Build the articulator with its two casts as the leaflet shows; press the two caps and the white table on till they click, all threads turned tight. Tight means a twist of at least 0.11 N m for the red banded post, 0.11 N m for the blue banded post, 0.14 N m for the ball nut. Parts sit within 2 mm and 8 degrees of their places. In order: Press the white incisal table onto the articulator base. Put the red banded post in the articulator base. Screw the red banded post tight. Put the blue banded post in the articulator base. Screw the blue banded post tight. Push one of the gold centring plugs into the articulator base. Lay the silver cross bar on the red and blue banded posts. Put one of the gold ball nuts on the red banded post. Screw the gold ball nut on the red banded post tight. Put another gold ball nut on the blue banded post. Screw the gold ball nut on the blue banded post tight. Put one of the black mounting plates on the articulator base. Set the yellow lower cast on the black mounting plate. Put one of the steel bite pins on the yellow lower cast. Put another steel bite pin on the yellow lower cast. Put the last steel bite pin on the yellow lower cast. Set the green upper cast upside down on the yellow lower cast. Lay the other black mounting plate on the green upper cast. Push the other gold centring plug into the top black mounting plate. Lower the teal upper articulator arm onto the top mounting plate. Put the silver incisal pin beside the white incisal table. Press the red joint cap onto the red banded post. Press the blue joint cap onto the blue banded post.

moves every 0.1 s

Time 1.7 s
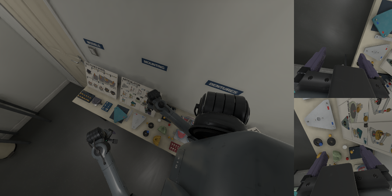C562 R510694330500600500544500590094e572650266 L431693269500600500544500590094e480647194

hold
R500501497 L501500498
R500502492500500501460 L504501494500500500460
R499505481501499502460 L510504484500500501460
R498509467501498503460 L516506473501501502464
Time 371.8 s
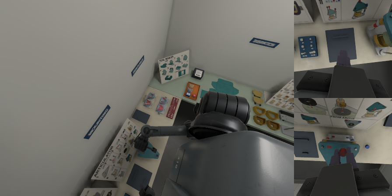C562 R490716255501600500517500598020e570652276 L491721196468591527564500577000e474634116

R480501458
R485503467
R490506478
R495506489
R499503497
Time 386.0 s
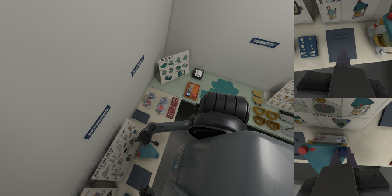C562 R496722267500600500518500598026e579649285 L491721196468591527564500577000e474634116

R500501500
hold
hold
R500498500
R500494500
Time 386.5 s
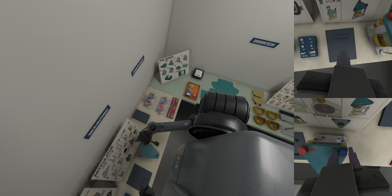C562 R496721267500600500518500598032e579649285 L491721196468591527564500577000e474634116

R501486500
R504480503500500501500
R513481508501500504500
R521486514502500507500
R526492517502500508500
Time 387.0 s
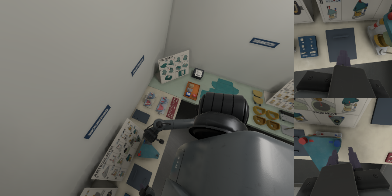C562 R502712272492600502518500598032e587645286 L489721197468591527565500576000e472633116

R526497517501500508500e526465578
R527500517501500509500e519455580
R529500517501500509500e512449574
R531500518501500510500e507450559
R532500521502500511500
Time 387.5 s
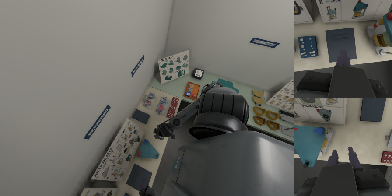C562 R519712281475597504518500598032e597621325 L491721196468591527564500577000e474634115

R536500524502500511500
R535502523503500511500
R531507521503500510500
R521515513502500508500
R511521507
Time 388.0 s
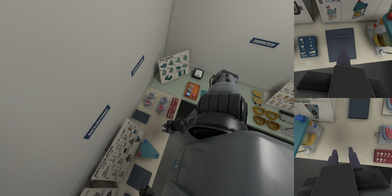C562 R533716292459591508518500598032e602605333 L489721197468591527565500576000e472633116

R504520502
R501513501500500501500
R500506500
R500502500
hold
hold
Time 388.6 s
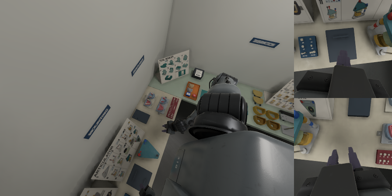C562 R535722292458591507517500598032e604609330 L491721196468591527564500577000e474634116

L500500500500500500540
L500500500500500500540
L500500500500500500540
L500500500500500500540
L500500500500500500532
hold
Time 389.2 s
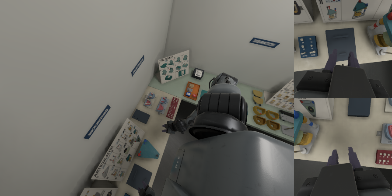C562 R535722292458591507517500598032e604609330 L491721196468591527564500577041e474634116

hold
hold
hold
hold
hold
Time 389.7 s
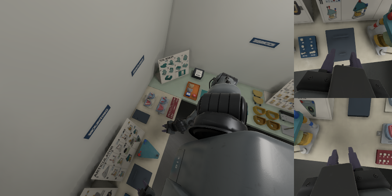C562 R535722292458591507517500598032e604609330 L491721196468591527564500577044e474634116

hold
hold
hold
hold
hold
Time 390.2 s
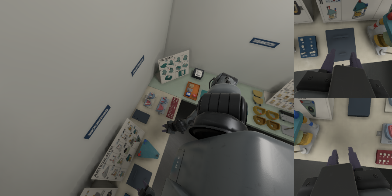C562 R535722292458591507517500598032e604609330 L491721196468591527564500577044e474634116

done
